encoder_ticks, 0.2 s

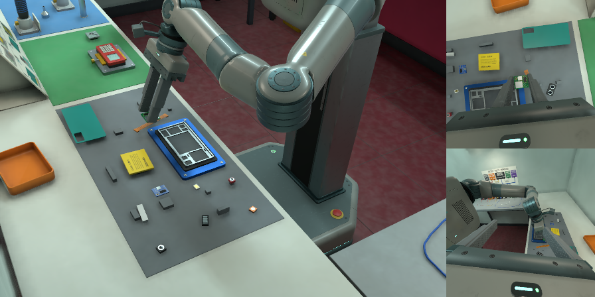R joints 50 34 -15 117 -61 89 -10, 468 -101 341, -21 91 -37, 96 11 -27, 128. L joints 72 32 -79 122 -125 97 85, 574 102 61, 36 0 -93, 0 -100 1, 38. Torso joints 660. Base. Camera 934 1023 754, -41 -66 -63, -86 50 4
2621,2432,1878,3380,1353,3056,1936,128,2863,2407,1144,3440,629,3156,3020,38,660,0,0,2048

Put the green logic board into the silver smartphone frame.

2621,2432,1878,3380,1353,3056,1936,128,2846,2519,1157,3516,638,3137,2991,36,660,0,0,2048
